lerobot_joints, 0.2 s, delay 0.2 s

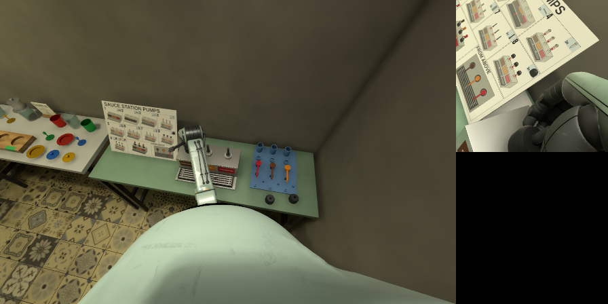R joints -7 19 87 6 -70 -10, 693 114 145, 0 0 -100, 96 29 -1, 40, tips 19 27 148, 30 86 150, 8 85 150, -13 52 68. Torso joints 737. Base. Head -8 56. Camera 100 -10 945, 55 -8 -83, -14 -99 0
{"j1.pos": -6.8, "j2.pos": 18.9, "j3.pos": 86.8, "j4.pos": 6.3, "j5.pos": -69.6, "j6.pos": -10.4, "grip.pos": 35, "thumb_x.pos": 19.0, "thumb_y.pos": 26.5, "thumb_z.pos": 148.5, "index_x.pos": 30.3, "index_y.pos": 85.6, "index_z.pos": 149.8, "middle_x.pos": 8.0, "middle_y.pos": 85.4, "middle_z.pos": 149.7, "ring_x.pos": -13.3, "ring_y.pos": 51.6, "ring_z.pos": 67.7, "t1.pos": 736.6, "forward.pos": 0.0, "left.pos": 0.0, "turn_left.pos": 0.0, "pan.pos": -8.1, "tilt.pos": 56.0}

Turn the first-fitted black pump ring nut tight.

{"j1.pos": -13.8, "j2.pos": 18.6, "j3.pos": 87.1, "j4.pos": -15.8, "j5.pos": -72.0, "j6.pos": 25.6, "grip.pos": 22, "thumb_x.pos": 20.2, "thumb_y.pos": 33.3, "thumb_z.pos": 147.7, "index_x.pos": 30.3, "index_y.pos": 81.6, "index_z.pos": 148.8, "middle_x.pos": 8.2, "middle_y.pos": 82.5, "middle_z.pos": 148.8, "ring_x.pos": -13.3, "ring_y.pos": 51.8, "ring_z.pos": 67.3, "t1.pos": 736.5, "forward.pos": 0.0, "left.pos": 0.0, "turn_left.pos": 0.0, "pan.pos": -8.1, "tilt.pos": 56.0}
